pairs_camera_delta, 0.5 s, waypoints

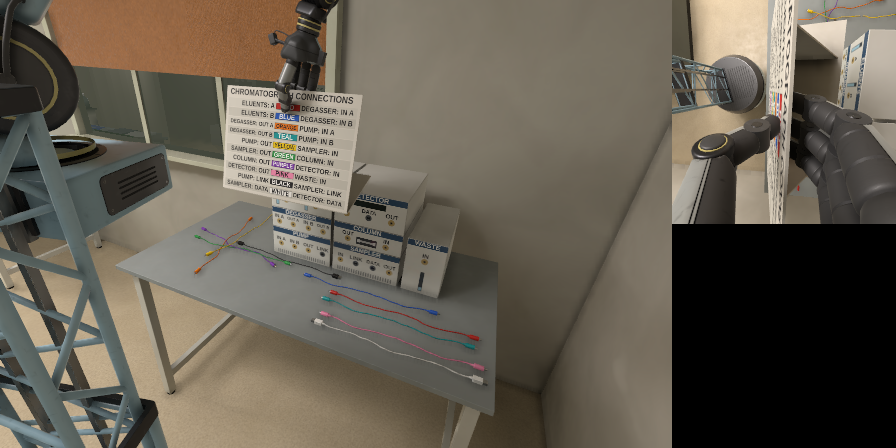R -127 -326 906, -31 83 45, 41 -31 86, 0, tips 0 -15 174, 30 7 177, 0 6 176, -30 5 176. Base. Camera 774, 4 -89 -45

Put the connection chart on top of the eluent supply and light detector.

position x=+82 y=-70 z=+166 rotation rx=+0.1 ry=+0.1 rz=-0.1 thumb thumb_x=+0 thumb_y=+21 thumb_z=-10 index index_x=+0 index_y=-11 index_z=-5 middle middle_x=+0 middle_y=-11 middle_z=-5 ring ring_x=+0 ring_y=-12 ring_z=-6 | base forward=+0 left=+0 turn_left=+0.0
